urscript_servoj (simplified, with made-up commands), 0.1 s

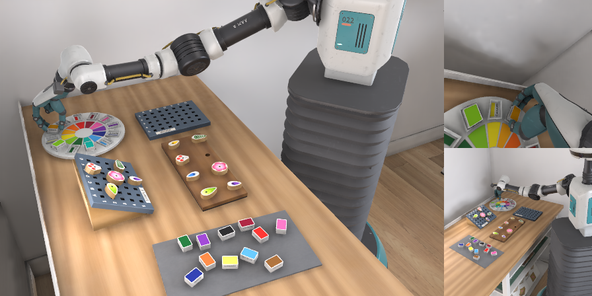R joints 46 48 43 12 -64 40, 467 -751 33, 0 1 -100, 37 -93 0, 28, tips 15 26 124, 24 69 125, 6 68 125, -10 43 56, -22 42 51. Torso joints 274. Base. Camera 1201 128 703, -74 -34 -58, -42 91 1
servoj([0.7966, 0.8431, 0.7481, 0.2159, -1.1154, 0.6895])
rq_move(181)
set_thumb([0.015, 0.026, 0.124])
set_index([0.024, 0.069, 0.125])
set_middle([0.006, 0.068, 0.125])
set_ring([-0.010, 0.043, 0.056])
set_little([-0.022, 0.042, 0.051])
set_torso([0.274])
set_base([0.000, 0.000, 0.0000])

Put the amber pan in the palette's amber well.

rq_move(182)
set_thumb([0.015, 0.025, 0.124])
set_index([0.024, 0.070, 0.125])
set_middle([0.006, 0.069, 0.125])
set_ring([-0.010, 0.043, 0.055])
